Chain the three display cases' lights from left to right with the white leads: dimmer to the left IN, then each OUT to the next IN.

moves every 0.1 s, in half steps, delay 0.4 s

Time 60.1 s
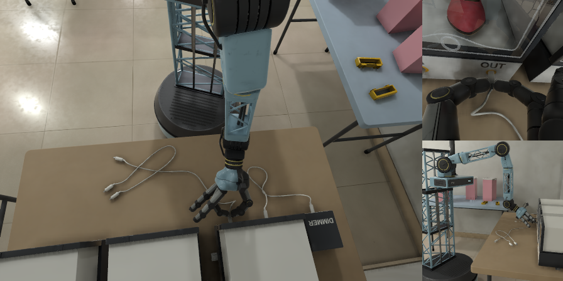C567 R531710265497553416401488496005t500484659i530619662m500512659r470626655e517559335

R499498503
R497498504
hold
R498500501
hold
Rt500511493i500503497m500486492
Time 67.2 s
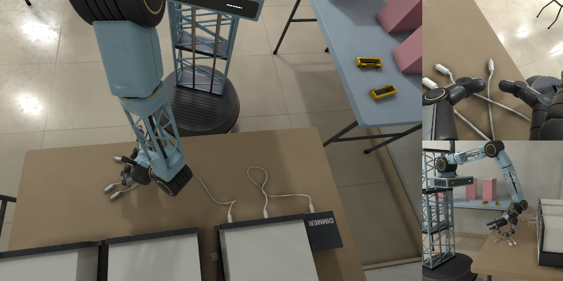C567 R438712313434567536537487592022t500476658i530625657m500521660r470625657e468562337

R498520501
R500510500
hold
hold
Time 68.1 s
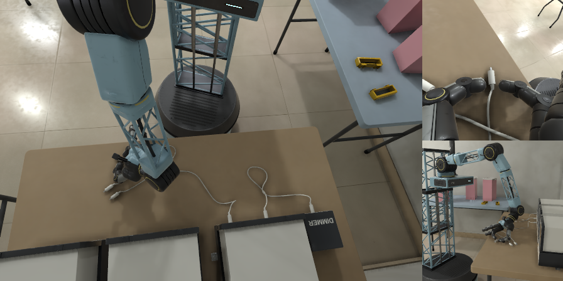C567 R430720317434567536538488592021t500476658i530625657m500521660r470625657e464568337

hold
Rt500503500m500495500
Rt500503500m500500499
Rt500501499m500496497
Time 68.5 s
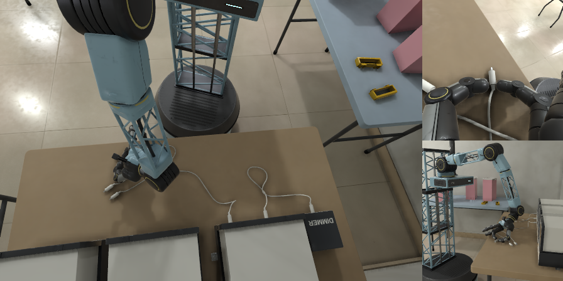C567 R429720316434567535538488592011t500481657i530625657m500516660r470625657e464568337

Rt500505497i500494505m500488493r500497503
Rt500509494i500493506m500481489r500493506
Rt500511494i500493506m500480488r500491508
Rt500512493i500492506m500480488r500492507
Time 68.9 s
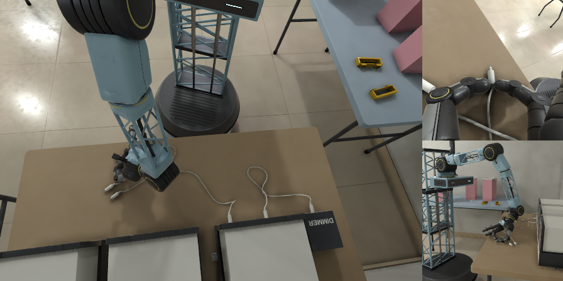C567 R429720316434567535538488592006t500483658i530625657m500513661r470625657e464568337

Ri500492506m500479488r500492506
Ri500492506r500492506
Ri500492505r500492506
Ri500492505
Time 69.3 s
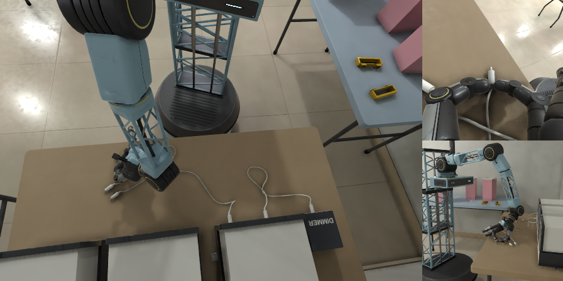C567 R429720316434567535538488592005t500483657i530619662m500512660r470619662e464568337

Ri500492505m500480487
Ri500508494r500507494
Ri500512492r500510491
hold
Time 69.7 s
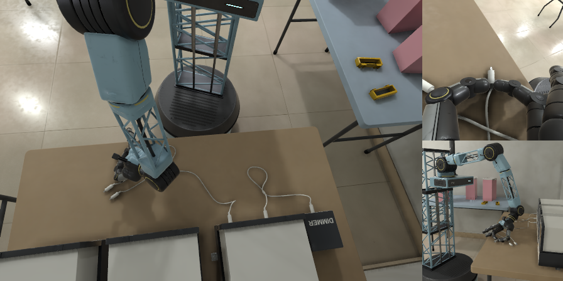C567 R430720317435567536537487592005t500483658i530608669m500511660r470614666e464568337

Ri500511491r500509492
Ri500511491r500508493
Rr500506495
Ri500505496r500503497
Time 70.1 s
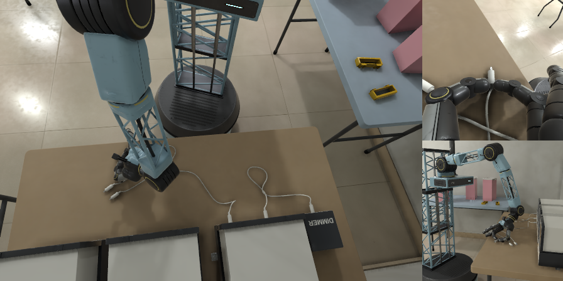C567 R430720317435567536537487592005t500483658i530611667m500512660r470616664e464568337

hold
hold
hold
R500486500
